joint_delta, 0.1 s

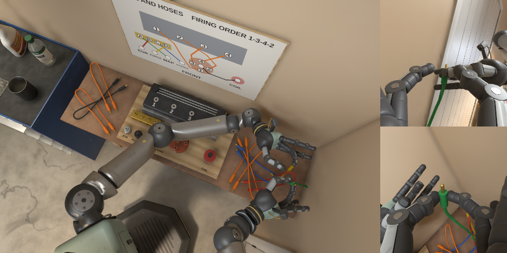R joints 138 17 -123 116 -56 -46 -65, 678 -44 414, 98 10 -18, 1 -91 -40, 6, tips 0 -13 144, 23 89 140, 0 11 146, -23 79 145. L joints 74 23 -73 51 26 71 -151, 705 16 425, -11 -90 43, -97 20 17, 26, tips 0 23 145, 23 -103 129, 0 -21 147, -23 -102 129. Torso joints 700. Base. Camera 361 48 1309, 14 26 -96, 87 -50 0

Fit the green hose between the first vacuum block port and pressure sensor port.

R500501500500501500499494t500523488i500500500m500467480r500500500 L492484503490508510489499t500500500i500501501m500500500r500500499 B500500500
